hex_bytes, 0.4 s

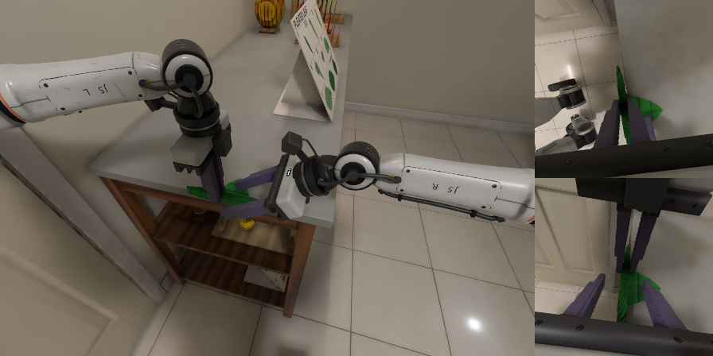R -70 389 318, -79 57 21, 26 0 97, 70. L -109 383 329, 0 100 0, 26 0 97, 15. Base. Head 10 46. Camera 406, 0 72 70, 100 0 0

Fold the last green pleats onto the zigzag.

83E7D2823800800800745802715800800800800FFF800800800800800
